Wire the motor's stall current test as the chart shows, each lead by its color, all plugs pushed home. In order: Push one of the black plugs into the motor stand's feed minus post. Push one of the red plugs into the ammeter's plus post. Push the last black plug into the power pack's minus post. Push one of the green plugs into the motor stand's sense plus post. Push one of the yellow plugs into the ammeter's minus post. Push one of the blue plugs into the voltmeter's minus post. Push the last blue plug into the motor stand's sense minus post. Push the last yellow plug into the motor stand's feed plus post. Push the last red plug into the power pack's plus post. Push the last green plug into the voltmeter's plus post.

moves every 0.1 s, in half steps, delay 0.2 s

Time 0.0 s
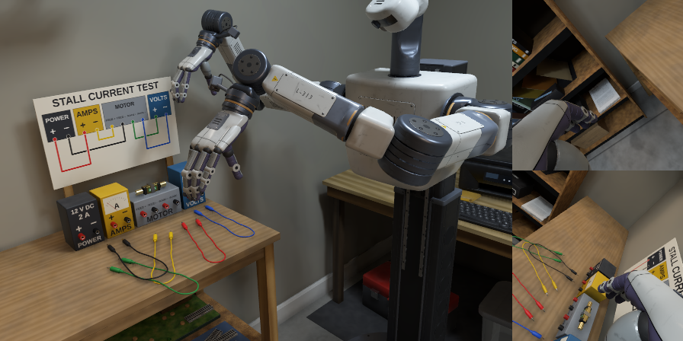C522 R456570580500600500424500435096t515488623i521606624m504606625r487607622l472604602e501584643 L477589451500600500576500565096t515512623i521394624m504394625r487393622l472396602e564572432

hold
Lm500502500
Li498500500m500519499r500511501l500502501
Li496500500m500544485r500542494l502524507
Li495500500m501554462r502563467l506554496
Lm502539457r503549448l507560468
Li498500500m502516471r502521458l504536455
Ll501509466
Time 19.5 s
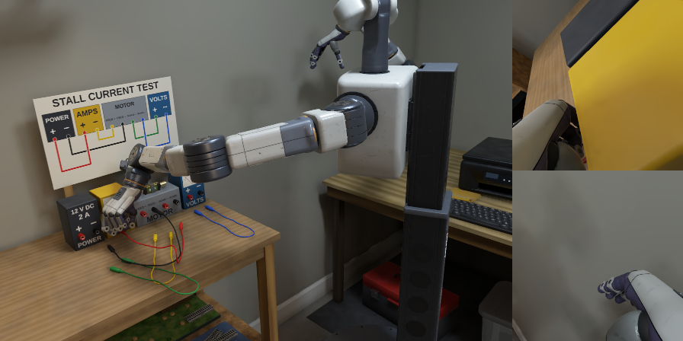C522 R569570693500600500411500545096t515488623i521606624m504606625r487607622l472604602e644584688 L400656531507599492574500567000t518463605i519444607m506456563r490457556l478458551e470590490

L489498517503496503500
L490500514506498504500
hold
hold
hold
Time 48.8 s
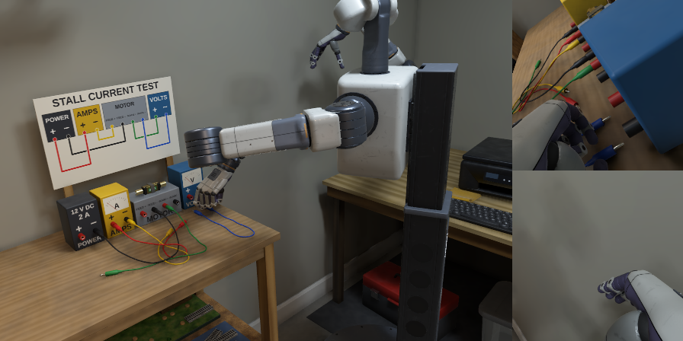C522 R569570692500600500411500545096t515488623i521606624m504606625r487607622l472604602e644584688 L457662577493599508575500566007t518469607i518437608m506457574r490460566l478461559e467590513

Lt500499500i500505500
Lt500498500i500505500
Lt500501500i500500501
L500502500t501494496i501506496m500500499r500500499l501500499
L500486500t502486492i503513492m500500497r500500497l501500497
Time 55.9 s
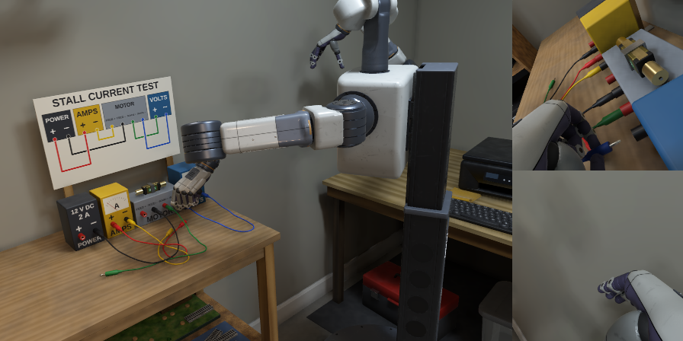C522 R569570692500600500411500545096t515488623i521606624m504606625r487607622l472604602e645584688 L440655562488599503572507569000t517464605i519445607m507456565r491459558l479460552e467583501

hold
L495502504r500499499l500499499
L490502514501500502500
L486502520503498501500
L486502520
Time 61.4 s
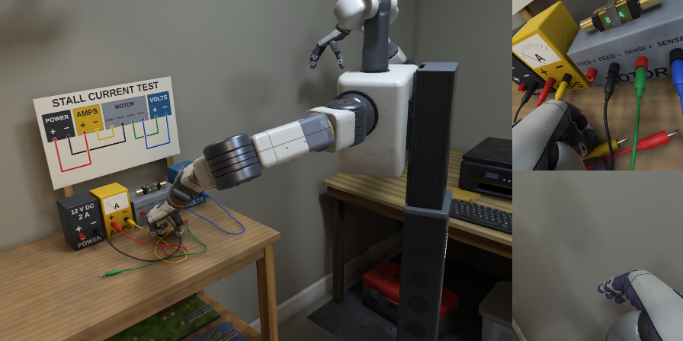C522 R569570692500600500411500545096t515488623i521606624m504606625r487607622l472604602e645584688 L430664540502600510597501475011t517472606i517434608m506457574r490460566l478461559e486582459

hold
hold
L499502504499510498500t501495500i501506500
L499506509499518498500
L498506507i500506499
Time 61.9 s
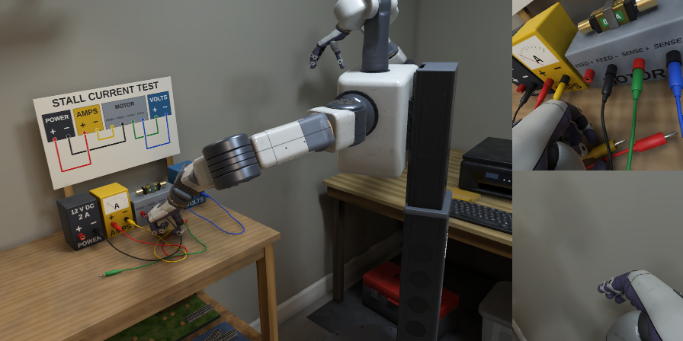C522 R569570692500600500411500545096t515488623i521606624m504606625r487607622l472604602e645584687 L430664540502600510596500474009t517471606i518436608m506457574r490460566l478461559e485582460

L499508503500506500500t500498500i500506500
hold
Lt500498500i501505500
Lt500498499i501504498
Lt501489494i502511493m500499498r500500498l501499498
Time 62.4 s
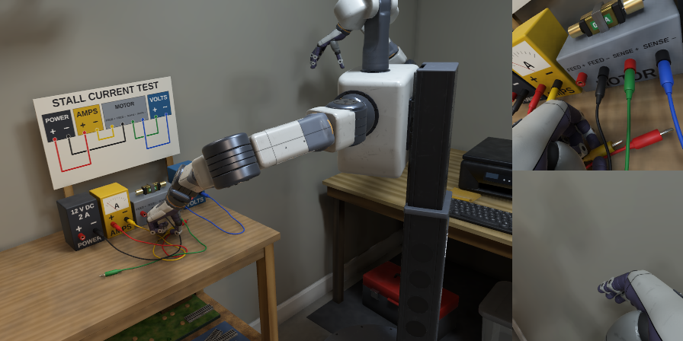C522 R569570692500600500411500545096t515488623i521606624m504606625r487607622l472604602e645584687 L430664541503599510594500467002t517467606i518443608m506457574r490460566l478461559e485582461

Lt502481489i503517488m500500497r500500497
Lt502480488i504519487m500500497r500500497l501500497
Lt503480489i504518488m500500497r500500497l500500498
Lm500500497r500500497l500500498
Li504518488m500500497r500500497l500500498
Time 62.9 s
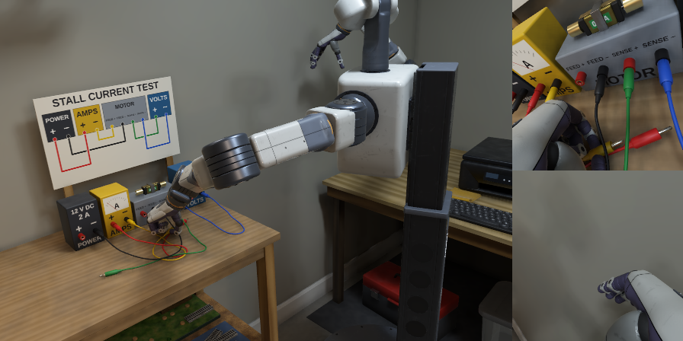C522 R569570692500600500411500545096t515488623i521606624m504606625r487607622l472604602e645584687 L430665541503599509594500467000t517465605i519446606m506457570r490460563l479460557e485582461

Li504519488m500500497r500500497l500499498
L496500489
L487492469t503480488m500500497r500499497l500499498
L483472457500496500500
L485444465500492500500
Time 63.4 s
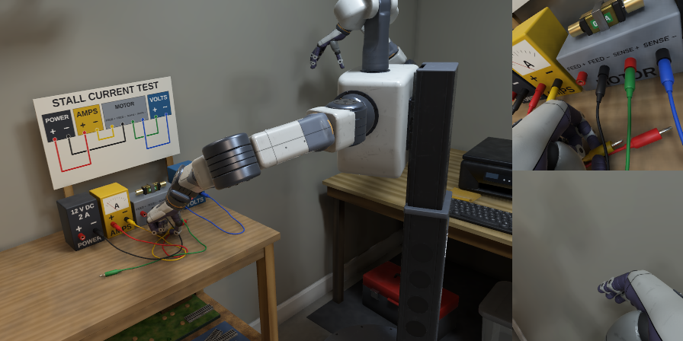C522 R569570693500600500411500545096t515488623i521606624m504606625r487607622l472604602e645584687 L429664539504600509594500467000t518465606i519446607m506457565r490460558l479459553e486582459

L491434482501482497500t503479487i505519486m500499499r499499499l500499498
L494448494501470497500
L494468502501462496500
L494478506499458496500m500499499r500498499e482486521
L493484509499458496500
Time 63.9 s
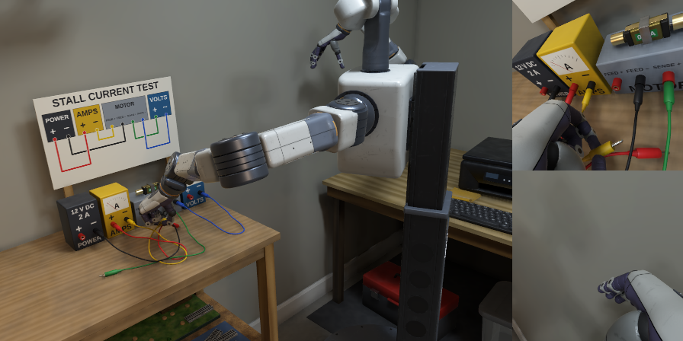C522 R569570692500600500411500545096t515488623i521606624m504606625r487607622l472604602e645584688 L427653534503599511599498485000t518465606i519446607m506456563r490458556l478458551e489580456

L491486510501458497500
L489490512501458497500
L490494514501458496500
L491498516499458496500
L489498517499458496500
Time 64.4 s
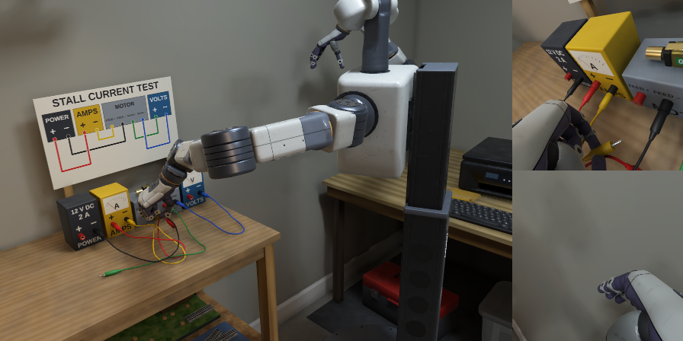C522 R569570692500600500411500545096t515488623i521606624m504606625r487607622l472604602e645584688 L425650537502599512598496517000t518465606i519446607m506455563r490457556l478458551e484578462

L489500517501458497500
L489502517501458496500e471492550
L489506517501458496500
L487510517499458496500
L487520517499464498500
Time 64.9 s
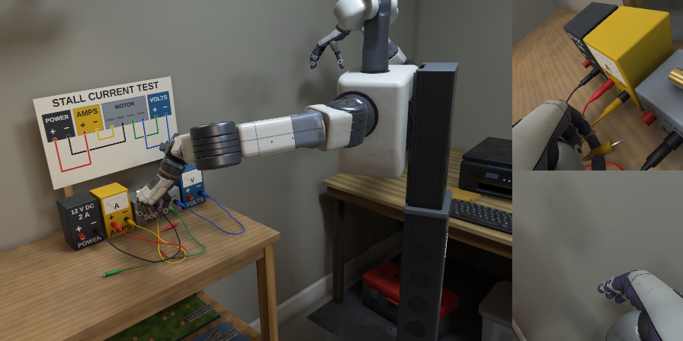C522 R569570692500600500411500545096t515488623i521606624m504606625r487607622l472604602e645584688 L422650541501599513586492551000t517465606i519446607m506455563r490457556l478458551e477577473

L489530517499476498500
L491530512500486500500
hold
hold
hold
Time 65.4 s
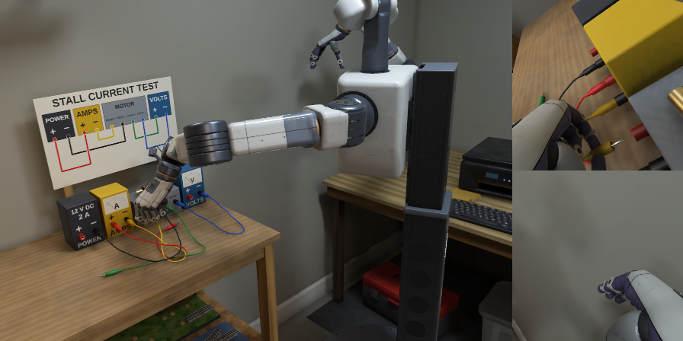C522 R569570692500600500411500545096t515488623i521606624m504606625r487607622l472604602e645584688 L419656544500599513572491569000t517465606i519446607m506455563r490457556l478458551e471580484

hold
hold
L494502506499498498500
L490502514499496496500
L488502519499496496500
L488500519499496498500
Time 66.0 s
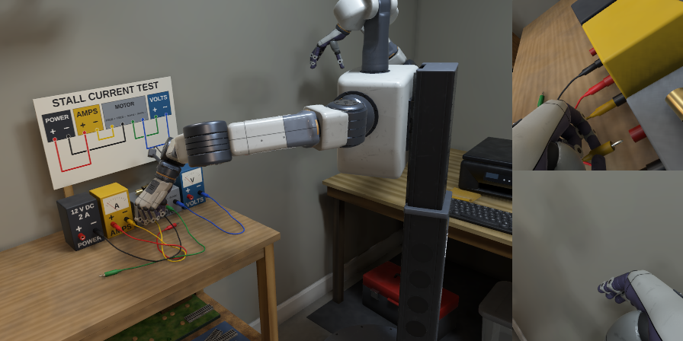C522 R569570692500600500411500545096t515488623i521606624m504606625r487607622l472604602e645584688 L418655545500599512571491570000t517465606i519446607m506455563r490457556l478458551e471580486

L486500515500494500500
L487498517501492502500
L485498524500490500500
L485496529500490500500
L484496533501490502500
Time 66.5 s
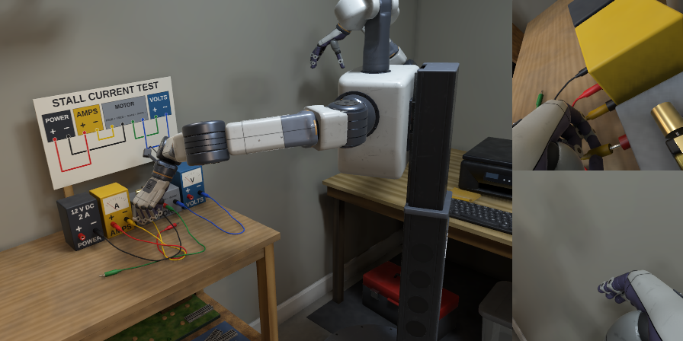C522 R569570692500600500411500545096t515488623i521606624m504606625r487607622l472604602e645584688 L416656547500599512567491574000t514464605i519445608m506455563r490457556l478458551e470581490

L488498526500490500500
L491498522500490500500
L490498525501492502500
L490498525501494502500
hold
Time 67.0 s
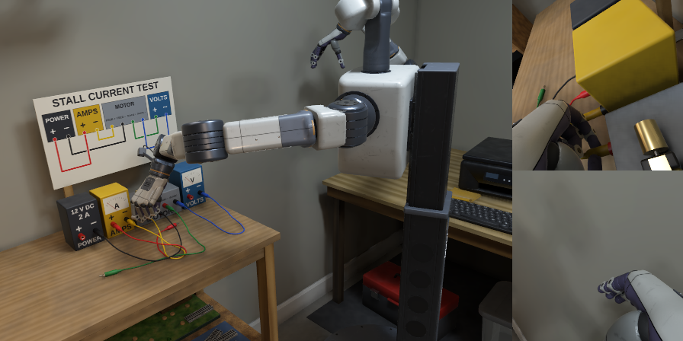C522 R570570691500600500411500545096t515488623i521606624m504606625r487607622l472604602e645584688 L414656550500599512560491580000t513463604i519445608m506455562r490457556l478458551e468582496

hold
hold
L497498510t506486492i504517489e499492503
L500500500t502495498i501506497e501490491
L499498498t500501500i500499500
L500496500t500503500i500497500
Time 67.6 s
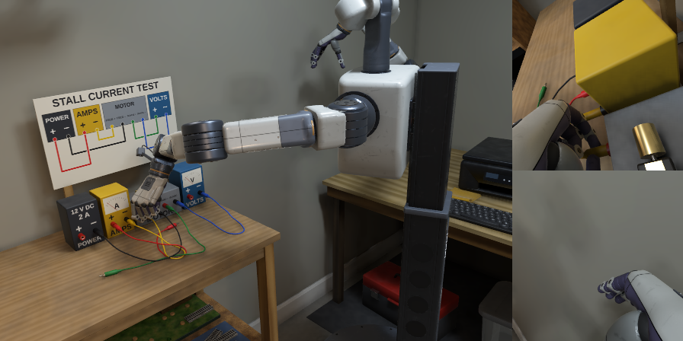C522 R570570692500600500411500545096t515488623i521606624m504606625r487607622l472604602e645584688 L414656550499599512558491581000t512462604i518444609m506455562r490457556l478458551e468582496

L500488500t500505501i500496499
L502478499500502500500t502511501i499491498m500501505r500502504l500502504
L506466494500508500500t504509502m500502507l500501503
L512462487498516501500t504503501i499496500m500502507r500502506l501502505
L517468481499526503500m500500506
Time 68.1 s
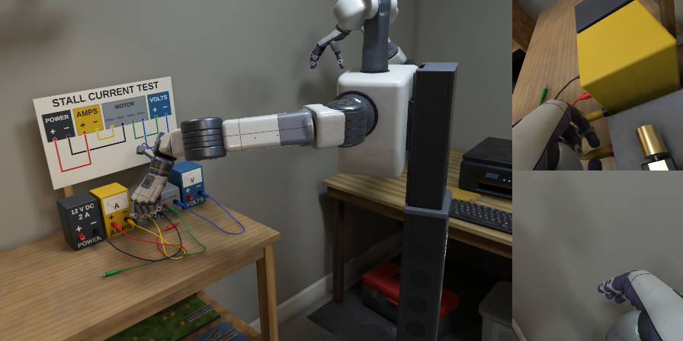C522 R569570692500600500411500545096t515488623i521606624m504606625r487607622l472604602e645584688 L414653550499599512559491580007t512469605i518438608m506455564r490457557l478459552e468580495

L517480481499532503500t502498500i500501500m500500505r500500504l500500502
L517492481501538502500r500500502l500500502
L516496484501538502500r500500502l501501502
L516498484501538504500r500500502l501501503e522492448
L514498486499538504500
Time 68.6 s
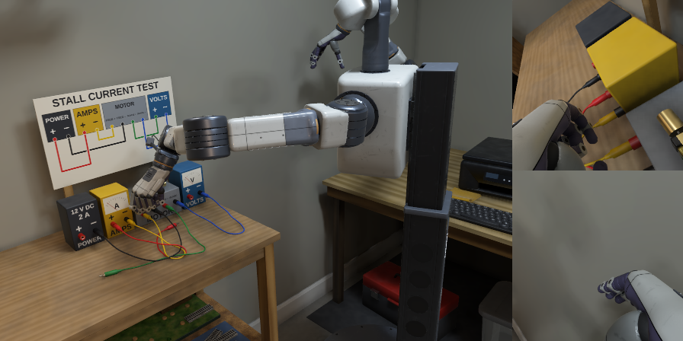C522 R569570692500600500411500545096t515488623i521606624m504606625r487607622l472604602e645584688 L418647546500599512575492566011t517472606i517434608m506457574r490459564l478460557e471577484

L514500486499538503500r500500501
L514502486499538503500
L514500485501538502500
L514500485501538502500
L512500485501538504500
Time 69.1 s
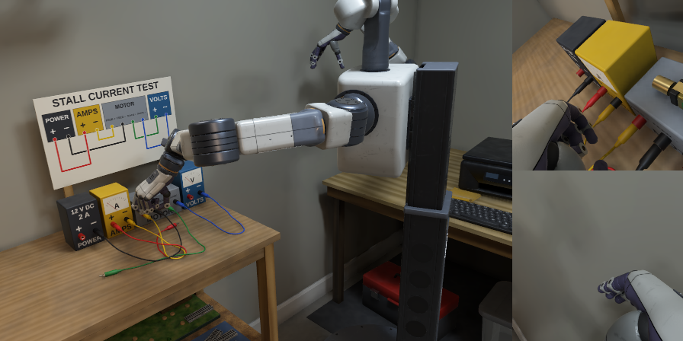C522 R569570692500600500411500545096t515488623i521606624m504606625r487607622l472604602e645584687 L422647542501599511593495535011t517471606i517434608m506457574r490459566l479461560e478576471

L512500487501538504500
L514500486501538502500
L514500485499538503500
L514502485499538504500
L516504484501538504500
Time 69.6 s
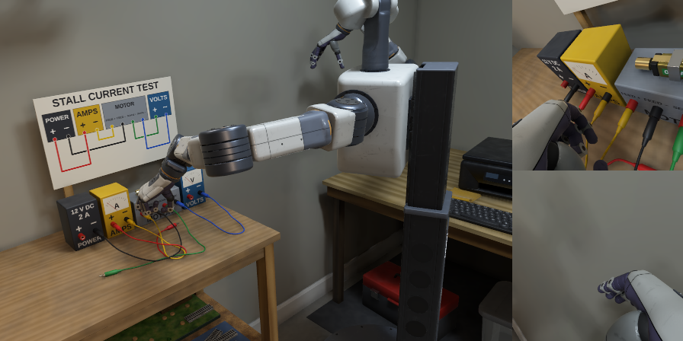C522 R569570692500600500411500545096t515488623i521606624m504606625r487607622l472604602e645584687 L425647539503599511600497504011t517471606i517434608m506457574r490459566l479461560e485577461

L516510484501538502500
L512516487501538502500
L509524490499534503500
L506526494501528502500
L503520497500518500500
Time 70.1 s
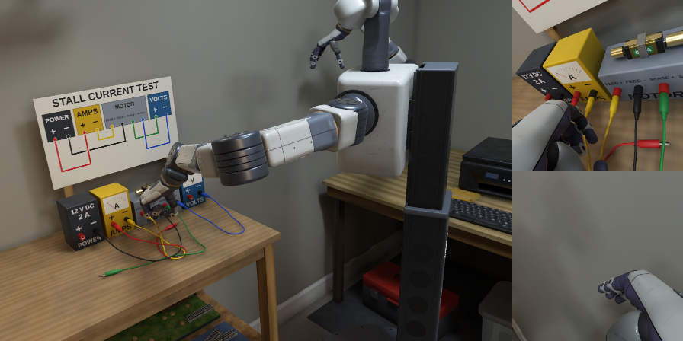C522 R569570692500600500411500545096t515488623i521606624m504606625r487607622l472604602e645584687 L428649536503599510597499474011t517471606i517434608m506457574r490459566l479461560e490579454

hold
hold
hold
L501514502
Re501500502 L501530502e492500507
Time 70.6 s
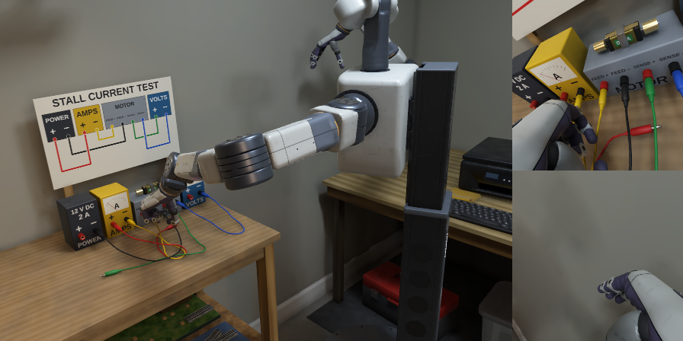C522 R569570692500600500411500545096t515488623i521606624m504606625r487607622l472604602e645584687 L429652535504600509592500461011t517471606i517434608m506457574r490459566l479461560e492580453

L503542503e489502510
L503540503
L504538505
L505536507
L509524518500494500500
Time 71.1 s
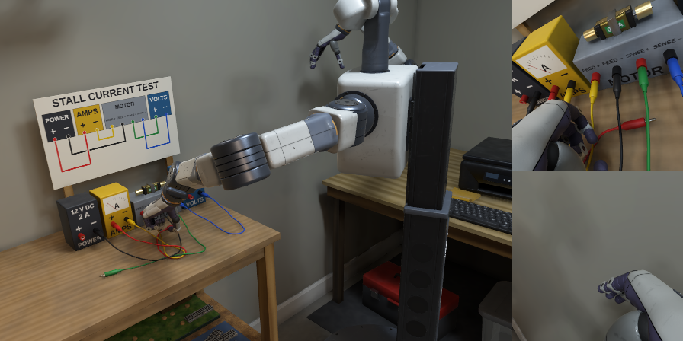C522 R569570692500600500411500545096t515488623i521606624m504606625r487607622l472604602e645584687 L430660535504599509592500461011t517471606i517434608m506457574r490459566l479461560e490580455

L514512529500488500500i500501500
L516500535500486500500
L513494536500486500500
L504488537
L496484537
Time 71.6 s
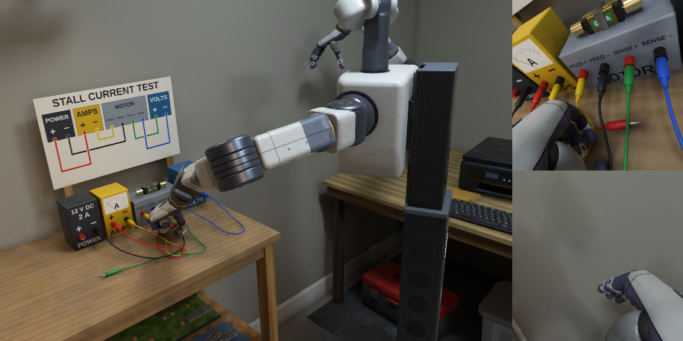C522 R569570692500600500411500545096t515488623i521606624m504606625r487607622l472604602e645584687 L432663541503599510595500470010t517471606i517434608m506457574r490459566l479461560e486583459

L486484539
L482488540
L484490539499506503500
L485492537i499492501
Li499489502
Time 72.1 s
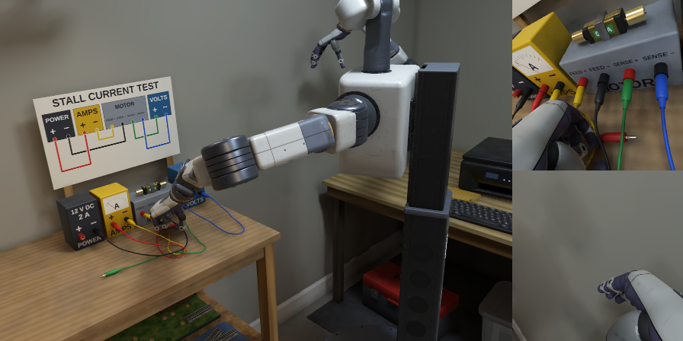C522 R570570691500600501411499545096t515488623i521606624m504606625r487607622l472604602e645584687 L431662544503599511597500475007t517471606i518442606m506457574r490459566l479461560e484583462

Li498487502
Li498485502
Li498484502
L487490536i498483502
Li498482502
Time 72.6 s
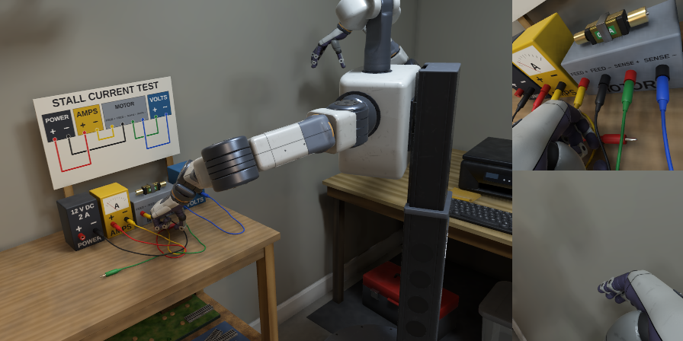C522 R570570691500600501411499545096t515488623i521606624m504606625r487607622l472604602e645584687 L431662544501599512597502477007t517471606i518442606m506457574r490459566l479461560e483583462

L488490526i498482502
L492490507i498482502e499482498
L494488489493518498500i498482502
L490486478493526498500
L489482476495536498500
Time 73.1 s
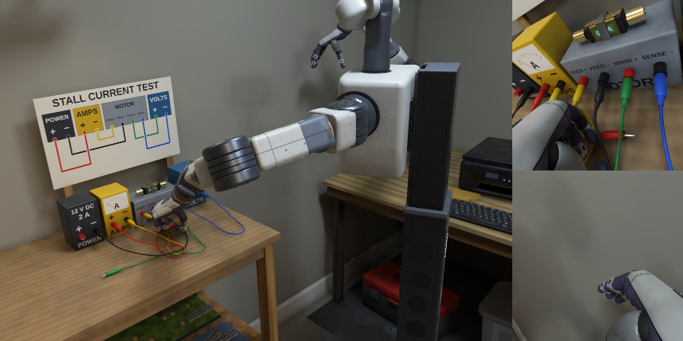C522 R570570692500600500411500545096t515488623i521606624m504606625r487607622l472604602e645584687 L432662543501599512597502475011t517471606i517433608m506457574r490459566l479461560e484583461

L486476479497542499500i500494500
L489470487498544501500i500497500
L492466496498544501500i501500500
L496468501498542501500i501503500
L497468503500540500500i501505499
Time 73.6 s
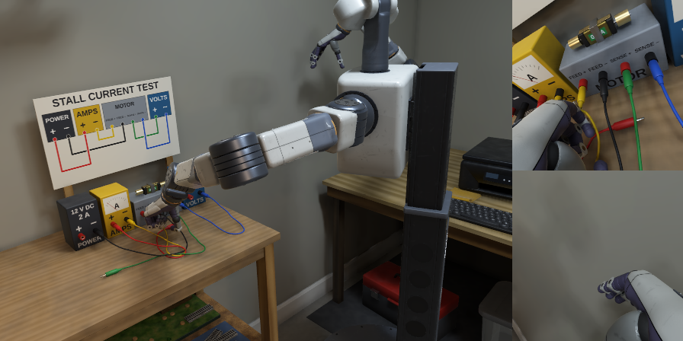C522 R569570692500600500411500545096t515488623i521606624m504606625r487607622l472604602e645584687 L431658538505599509585500448016t517471606i516424609m506457574r490459566l479461560e489580456

L499474503500532500500i501506499
Li500507499
L500496500500506500500
L500500500i500503500
hold
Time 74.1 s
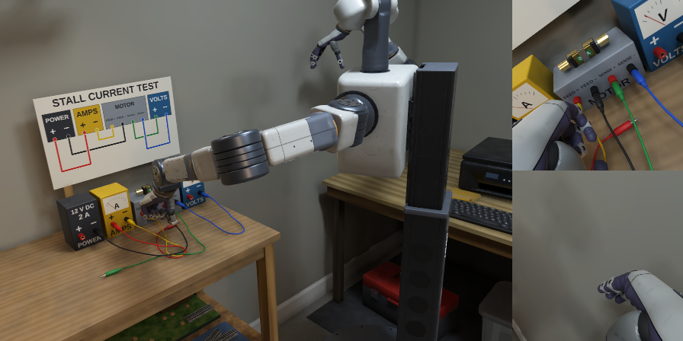C522 R569570692500600500411500545096t515488623i521606624m504606625r487607622l472604602e645584687 L430653538507600507570500429012t517471606i517432608m506457574r490459566l479461560e490578455

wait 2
L508510504
L515520507
L513534508
L508540504
L503544501e491502512
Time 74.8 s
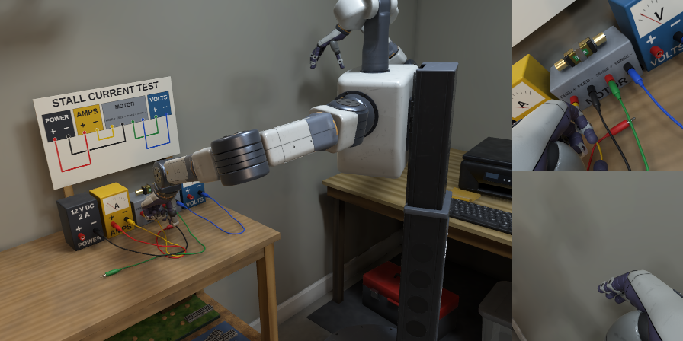C522 R569570692500600500411500545096t515488623i521606624m504606625r487607622l472604602e645584687 L432655539507600507570500428011t517471606i517434608m506457574r490459566l479461560e490579455

L503542501500498500500
L504528505500486500500
L507512508500472500500
L508502512500462500500
L509500514500460500500m500499500
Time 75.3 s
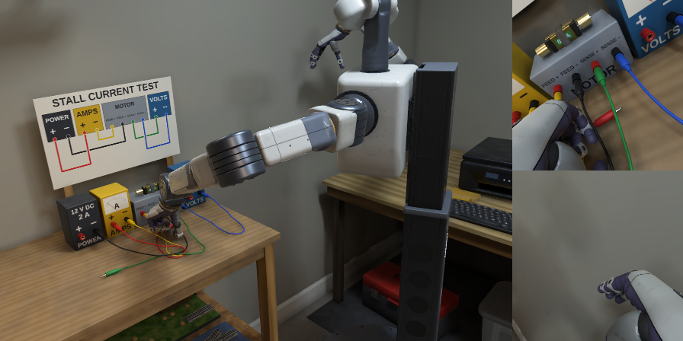C522 R569570692500600500411500545096t515488623i521606624m504606625r487607622l472604602e645584687 L433664540507600507572499431011t517471606i517434608m506457574r490459566l479461560e488580457

L507500514500460500500i500501500
L507500514500462500500
L507500514500460500500
L505498515500464500500
L492490513500478500500
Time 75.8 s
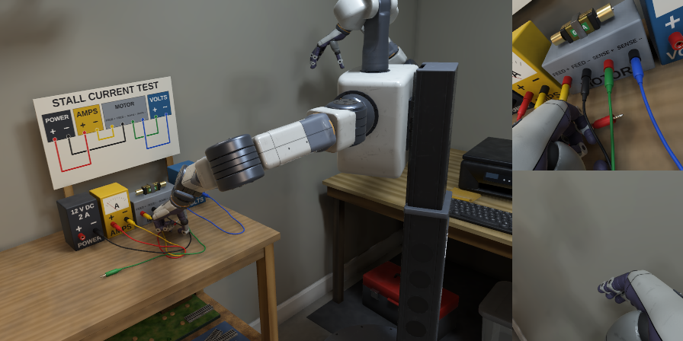C522 R569570692500600500411500545096t515488623i521606624m504606625r487607622l472604602e645584687 L435664543505600509590500457011t517471606i517435608m506456574r490459566l479461560e487582458

L480484509500496500500
L483484506
L492492501
Le497492503
Lm500500501
